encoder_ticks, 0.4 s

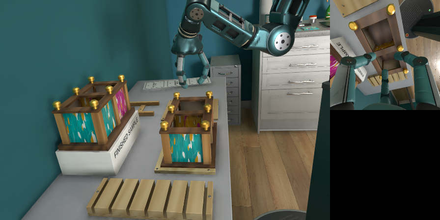R joints -79 16 109 -39 -106 -126, 219 367 241, 0 0 -100, -99 -13 0, 50, tips 0 -33 152, 29 17 152, -29 17 152. Torso joints 833. Base. Camera -560 735 525, 86 -30 -40, -37 -92 -11
1150,2234,3288,1603,843,610,50,0,-33,152,29,17,152,-29,17,152,833,0,0,2048

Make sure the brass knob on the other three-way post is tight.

done
